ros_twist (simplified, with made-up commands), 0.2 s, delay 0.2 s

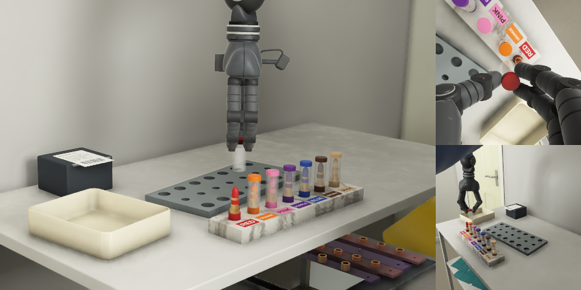R 659 117 171, -4 7 -100, -50 86 8, 14, tips 0 -20 176, 15 17 178, -15 17 178. Camera 67 1276 472, 47 -85 -24, -87 -49 2

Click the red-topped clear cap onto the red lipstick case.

twist: {linear: {x: 0.000, y: 0.014, z: -0.037}, angular: {x: 0.00, y: 0.00, z: 0.00}}
gripper: {position: 0.000}
thumb: {thumb_x: 0.000, thumb_y: 0.000, thumb_z: 0.000}
index: {index_x: 0.000, index_y: 0.000, index_z: 0.000}
middle: {middle_x: 0.000, middle_y: 0.000, middle_z: 0.000}
